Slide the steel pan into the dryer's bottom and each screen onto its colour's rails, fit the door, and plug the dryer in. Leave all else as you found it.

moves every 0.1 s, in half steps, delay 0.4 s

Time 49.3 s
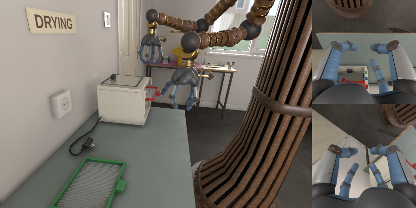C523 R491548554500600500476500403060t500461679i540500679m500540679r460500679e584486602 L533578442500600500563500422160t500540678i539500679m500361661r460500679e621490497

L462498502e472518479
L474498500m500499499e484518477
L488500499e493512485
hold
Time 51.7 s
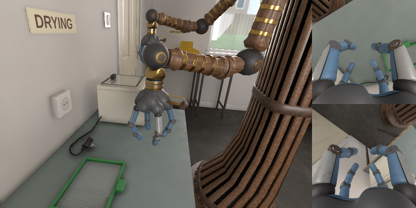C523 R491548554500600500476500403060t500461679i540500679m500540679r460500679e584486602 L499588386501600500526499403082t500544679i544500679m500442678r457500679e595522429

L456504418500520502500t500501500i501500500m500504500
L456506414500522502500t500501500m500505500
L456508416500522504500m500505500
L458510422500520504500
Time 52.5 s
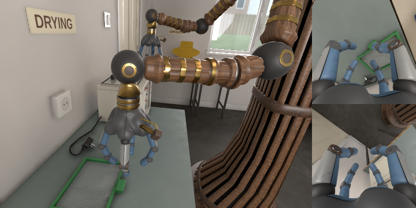C523 R491548554500600500476500403060t500461679i540500679m500540679r460500679e584486602 L482591353501600500498500400069t500544679i544500679m500456679r456500678e584514379

hold
hold
hold
hold
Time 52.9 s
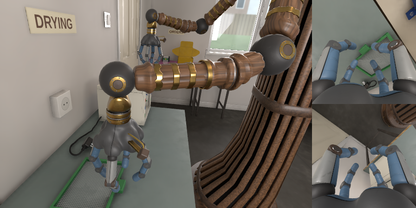C523 R491548554500600500476500403060t500461679i540500679m500540679r460500679e584486602 L478597347501600500489501401068t500544679i544500679m500456679r456500678e578509372

hold
L502496504
hold
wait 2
L502518502t500496500i496500500m500505500r504500500
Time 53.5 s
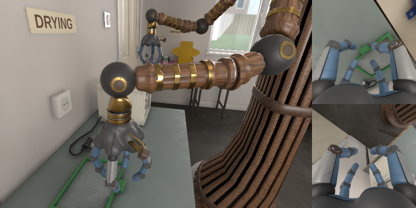C523 R491548554500600500476500403060t500461679i540500679m500540679r460500679e584486602 L478597347500600500489500401068t500544679i544500679m500456679r456500678e579510372

L504538502498500502500t500495500
L504542502t500495500i496500500m500505500r504500500
L502536502t500495500i495500500m500505500r504500500
L502520502t500495500m500505500r504500500
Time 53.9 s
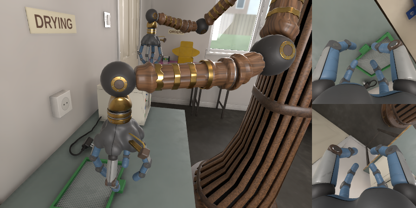C523 R491548554500600500476500403060t500461679i540500679m500540679r460500679e584486602 L478597347500600500489500401068t500544679i544500679m500456679r456500679e579510372

Lt500495500i495500500m500505500r504500500
Lt500495500i495500500m500506500r504500501
Lt500495500i495500500m500506500r504500501
Lt500495500i495500500m500506500r504500500
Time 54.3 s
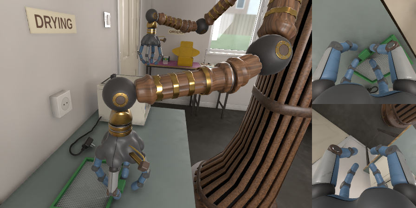C523 R491548554500600500476500403060t500461679i540500679m500540679r460500679e584486602 L478606348499600500489500401054t500537679i538500679m500463679r461500678e577510373

Lt500495500i495500500m500506500r505500500
Lt500495500i495500500m500506500r505500500
Lt500501500i495500500m500501499r504500500
Li495500500r505500500
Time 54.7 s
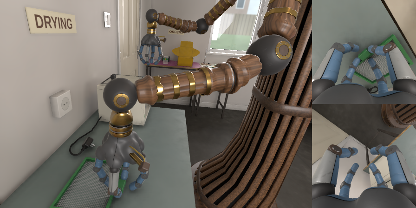C523 R491548554500600500476500403060t500461679i540500679m500540679r460500679e584486602 L478606348499600499489499401041t500530679i533500679m500470679r466500679e577510373

Lt500501499i495500500r500501500
Li495500500r499500500
Li495500500
Li495500500
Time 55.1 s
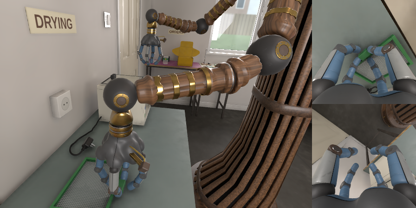C523 R491548554500600500476500403060t500461679i540500679m500540679r460500679e584486602 L478606348499600499489499401038t500529680i527500679m500471680r471500679e577510373

Li494500500
Li494500500
Lt500493497i490500495m500510496r508500497
Lt500480490i473500481m500528484r528500485
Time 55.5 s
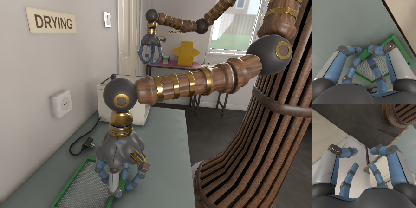C523 R491548554500600500476500403060t500461679i540500679m500540679r460500679e584486602 L478606348499600499489499401038t500530679i521500679m500472679r472500678e577510373

Lt500470481i460500466m500542470r543500470
Lt500468479i456500462m500545466r545500466
Lt500470481i459500466m499542469r542500470
L502496502t500476486i466500474m499536477r535500478
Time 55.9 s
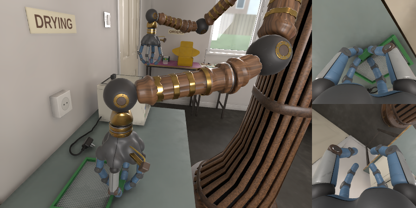C523 R491548554500600500476500403060t500461679i540500679m500540679r460500679e584486602 L478606348499600499489499401035t500528678i517500679m500473678r473500678e577510373

L504490502501500508500t500478488i469500477m499533480r532500481
L506480501502500516500e540518516
L508470501502502526500t500476486i466500474m499535477r532500479
L513468505503502530500t500473483i463500470m500540472r533501477e559536567
L528472517502500524500t500470480i461500468m502543468r538500472e547538598
L543478532502498516500t500468479i461501468m503545466r540500469e539532611
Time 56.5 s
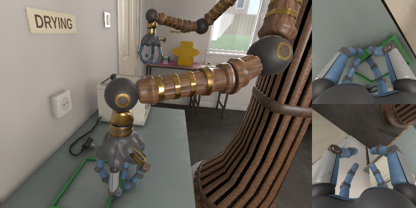C523 R491548554500600500476500403060t500461679i540500679m500540679r460500679e584486602 L478606348496600500489499401033t500527678i516500678m500474678r475500677e579511375

L548484542499500512500e527526620
L552488545499500506500
L559492551e507508620
L566494556e515500615
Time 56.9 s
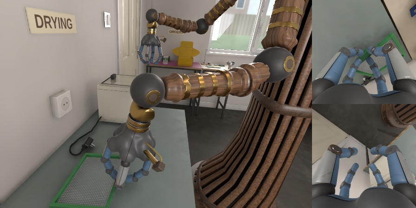C523 R491548554500600500476500403060t500461679i540500679m500540679r460500679e584486602 L481600349477597503489500401033t500527677i514499676m498474677r477500677e592519390

L577498567e529496612
L583496569i462501469m504545466e544492602
L585494570e551486594
L585494568e547478594
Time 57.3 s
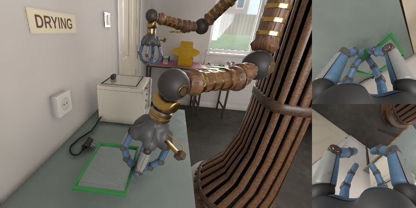C523 R491548554500600500476500403060t500461679i540500679m500540679r460500679e584486602 L492597358471596503489499401033t500526677i514499676m498474677r477500677e597523418

L583496569e541472597
L579496571e539466595
L575494575i462501470m505545466r540499468e543462590
L566494580e544456586
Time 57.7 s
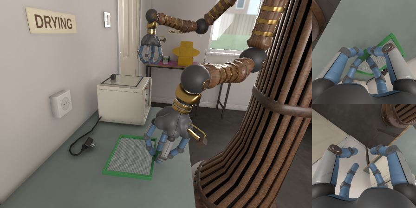C523 R491548554500600500476500403060t500461679i540500679m500540679r460500679e584486602 L509596373471596502489499401033t500526677i514499676m498474677r477500677e606521442

L553496589e542452580
L537496597e539450575
L524496600e537450569
L512496603e532448563
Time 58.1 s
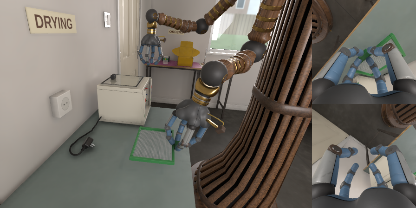C523 R491548554500600500476500403060t500461679i540500679m500540679r460500679e584486602 L527595389471596502489499401033t500526677i514500676m498474677r477500677e616513464

L508498604e528448558
L506498602t499468479i463501471m506545465e525446556
L506496602e525444552
L508494602e539452534
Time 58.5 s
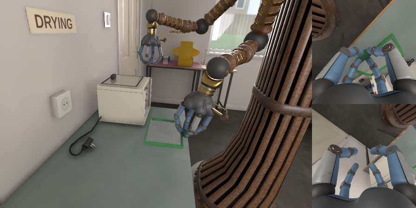C523 R491548555500600500476500403060t500461679i540500679m500540679r460500679e584486602 L536594410472596502489499401033t500526677i514500676m499474677r478500677e625501482

L508496604e550460519
L510496602e523450536
L507496598e501440550
L504496586e507452535
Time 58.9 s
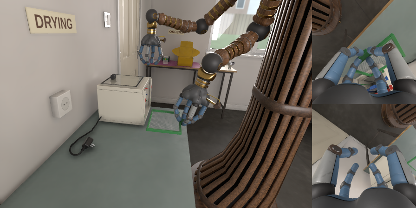C523 R491548555500600500476500403060t500461679i540500679m500540679r460500679e584486602 L538593434472596502489499401033t500526677i515500676m499474677r478500677e632489495

L504496566e515472515
L504498540502500502500
L503498514
Lt499468479i463501472m506546465
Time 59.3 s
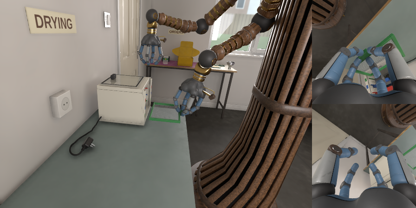C523 R492548554500600500476500403060t500461679i540500679m500540679r460500679e584486602 L539593457472596502489499401033t500526677i515500676m499474677r478499677e638477503

hold
hold
hold
hold
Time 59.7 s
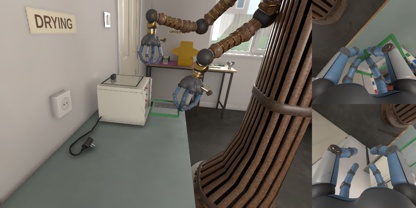C523 R491548555500600500476500403060t500461679i540500679m500540679r460500679e583486602 L540592467472596502489499401033t500526677i515500676m499474677r478499677e641473505

L501500494
hold
L502500496500500500500
hold
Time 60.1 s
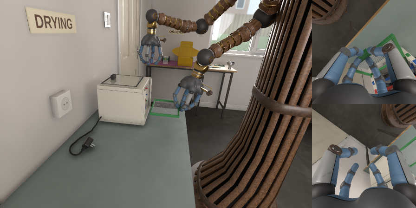C523 R491548555500600500476500403060t500461679i540500679m500540679r460500679e583486602 L540592467472596503489500401033t500526677i515500676m500474678r478499677e641473505

Lt499468478i464501473m506546464r540501468
L500498498
L490494499e494506499
L480492498500498502500e491512495
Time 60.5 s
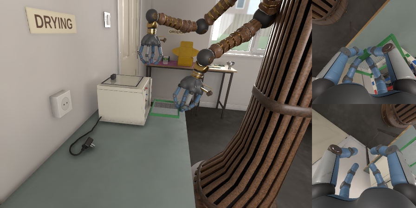C523 R491548555500600500476500403060t500461679i540500679m500540679r460500679e584486602 L540593467472596503489499401033t500526677i515500676m500474678r478499677e641474505

L476494498e485514495
L472498501e489522485
L468500503e495534472
L468500501e497540468
L466500501e484532479
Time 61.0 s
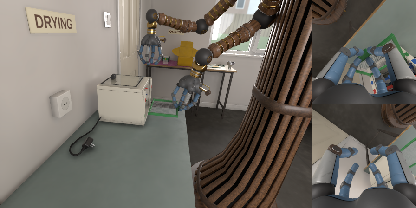C523 R491548555500600500476500403060t500461679i540500679m500540679r460500679e583486602 L537592467472596502490499401033t500526677i515500676m500474678r478499677e640475504

L462502502t499468478i464500474m507546464r540502468e469520493
L458502502e460516500
L452500503e456518500
L444498501e450518499
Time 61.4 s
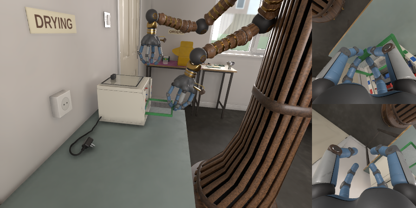C523 R491548555500600500476500403060t500461679i540500679m500540679r460500679e584486602 L530592468472596502490499401033t500526677i515500676m500474678r478499677e639481499

L442498503e448516499
L448498503e452514499
L460498502
L478498500
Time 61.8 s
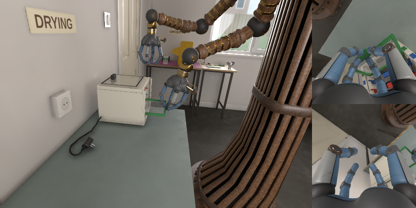C523 R491548555500600500476500403060t500461679i540500679m500540679r460500679e584486602 L520592469472596502490499401033t500526677i515500677m500474678r478499677e631485499

hold
hold
hold
Lt500488492i486500491m505526483r519502487
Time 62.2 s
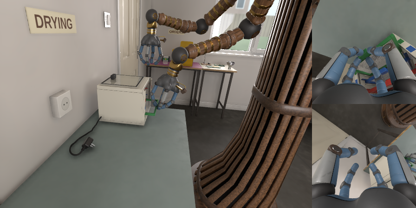C523 R491548555500600500476500403060t500461679i540500679m500540679r460500679e584486602 L508593470472596502490499401033t500526677i515500677m500474678r478499677e621488498

Lt500514498i508500500m500492499r491500499
Lt500511496i509500500m500480506
Lt500512496i509498500r491498499
L502498498500500500500t500507501i509499499m499480505r491499499
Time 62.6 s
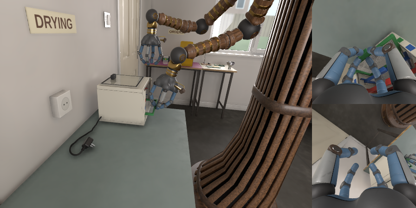C523 R491548555500600500476500403060t500461679i540500679m500540679r460500679e584486602 L508593470472596502490499401033t500526677i515500677m500474678r478499677e621489498

Lt500502505i509500500m500479504r487501503
Lt500499505i513500502m500479503r491501504
L502500498i512500504m500479502
Lm500478500
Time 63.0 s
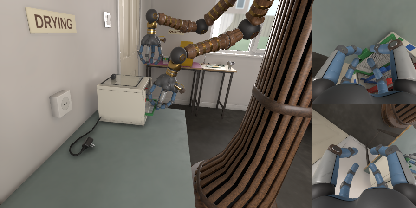C523 R491548555500600500476500403060t500461679i540500679m500540679r460500679e584486602 L507592470471596502490499401060t500538673i523500676m501459682r471499675e621489498

Lm500478499
Li501500500m500478497
Lm500478496
L502496498m500479495
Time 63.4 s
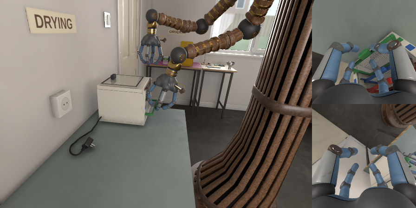C523 R491548555500600500476500403060t500461679i540500679m500540679r460500679e584486602 L508592470472596502490499401086t500540678i536500677m500435686r460499678e621489498

L505476493500498498500m500479493
L513460489502492496500m500479492e508494503
L528474477503480494500m500481491e512500497
L541498462503472490500m500483491e502496504
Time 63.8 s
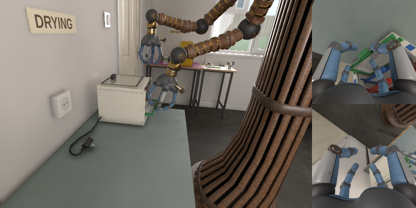C523 R491548555500600500476500403060t500461679i540500679m500540679r460500679e584486602 L508592470472596502490499401113t500540678i539500679m500407684r460499678e621489498

L548508455505468487500m500486491e502502498
L548508457505466487500m500486490e502502498
L548508455503464488500m500488491
L550508455503466488500e490498505
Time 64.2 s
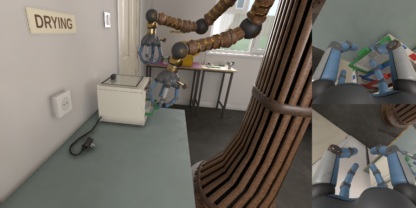C523 R491548555500600500476500403060t500461679i540500679m500540679r460500679e584486602 L511587467474597501498500400139t500540678i539500679m500381675r460499678e623488498

L550508455505466485500e495508492
L548508453505466485500e487506495
L548508453503466488500e493512491
L546512455503466488500e493516489
